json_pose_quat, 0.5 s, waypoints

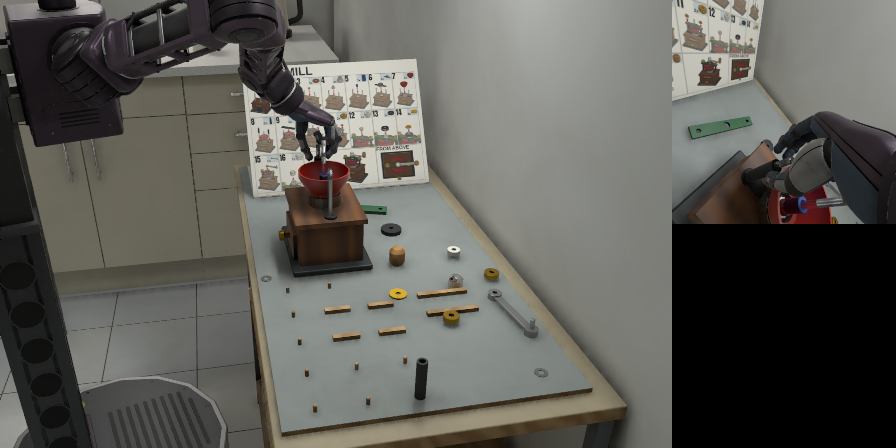R 453 -193 189, 4 -7 -100, 99 -9 5, 21, tips 13 22 104, 20 56 106, 5 56 105, -8 34 55, -18 33 50. Base. Camera -45 -1274 656, 39 79 -46, 90 -45 0
{"arm": {"position": [0.453, -0.193, 0.189], "rotation": [0.039, 0.738, 0.674, -0.008], "gripper": 0.021, "thumb": [0.013, 0.022, 0.104], "index": [0.020, 0.056, 0.106], "middle": [0.005, 0.056, 0.105], "ring": [-0.008, 0.034, 0.055], "little": [-0.018, 0.033, 0.050]}, "base": [0.000, 0.000, 0.000]}

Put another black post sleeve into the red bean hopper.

{"arm": {"position": [0.447, -0.224, 0.294], "rotation": [0.036, 0.750, 0.661, -0.008], "gripper": 0.027, "thumb": [0.013, 0.019, 0.104], "index": [0.020, 0.059, 0.106], "middle": [0.005, 0.059, 0.105]}}
